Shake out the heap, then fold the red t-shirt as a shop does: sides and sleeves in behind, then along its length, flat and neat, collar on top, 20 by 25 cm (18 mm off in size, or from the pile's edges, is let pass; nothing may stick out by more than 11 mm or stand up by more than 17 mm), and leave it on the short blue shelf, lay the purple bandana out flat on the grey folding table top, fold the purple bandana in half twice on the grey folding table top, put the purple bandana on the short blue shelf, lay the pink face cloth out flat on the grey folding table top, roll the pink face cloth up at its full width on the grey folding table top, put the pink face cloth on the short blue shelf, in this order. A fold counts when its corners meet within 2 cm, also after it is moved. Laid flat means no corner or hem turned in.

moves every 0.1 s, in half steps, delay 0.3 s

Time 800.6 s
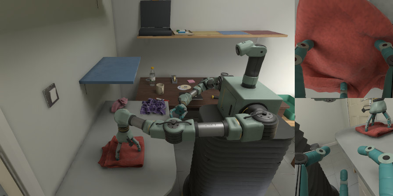C528 R552676494463511408431563535066t500459647i536521647m465521647e631652586 L468687436500600500449500414138t500577646i566462647m433461646e531625402

L505510498
L504496497500500500500m499500501
L504496497t500499501
Lm499501501
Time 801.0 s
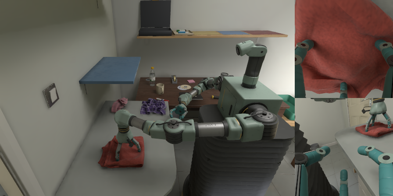C528 R552676493463511408431563535066t500459647i536521647m465521647e631652586 L468688436499600500449500414138t500577646i566462647m434461646e531626403

Lm499501500
hold
hold
hold
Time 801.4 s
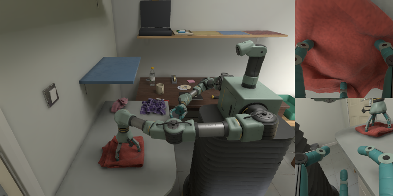C528 R552676494463511408431563535066t500459647i536521647m465521647e631652586 L468688436499600500448500414137t500577647i566462647m434461647e531626402

L508502498501504498500
L512502500501510498500t500499500
L518504501499520497500
L522504501499530497500
L527504501499536497500
L527502501499538497500m502498500
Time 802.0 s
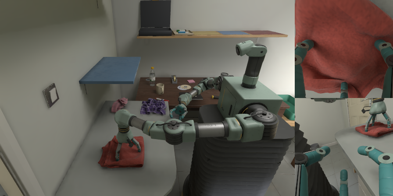C528 R552676494463511408431563535066t500459647i536521647m465521647e631652586 L468688436499600501446500416138t500577647i566462647m432463647e531626401

L529504502499538497500m503498500
L526504503499540497500m504497500
L526504503499540497500t500498500m505497500
L526504503498540499500
